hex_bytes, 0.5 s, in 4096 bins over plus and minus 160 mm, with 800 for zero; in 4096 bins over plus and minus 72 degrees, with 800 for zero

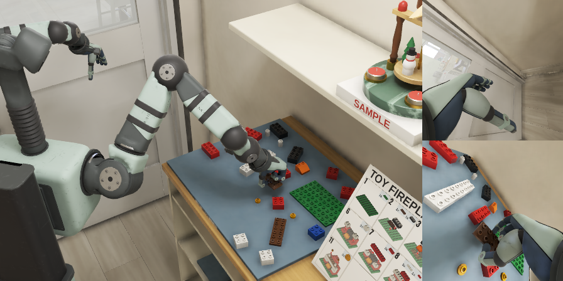R 123 1007 1111, 1 100 0, 83 -1 55, 16, tips 14 18 91, 14 58 92, 5 37 56, -8 34 50. L -418 829 1499, 0 100 0, -28 0 -96, 81, tips 13 10 103, 18 -89 104, 3 -89 105, -11 -90 102. Base. Camera 1063, -3 61 80, 100 5 0

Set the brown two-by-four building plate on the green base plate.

3C4A858C68007FB850FA580080080080080080080080E7D880080D7E9801802804800800800000800800800800800800800800800800800800800800800
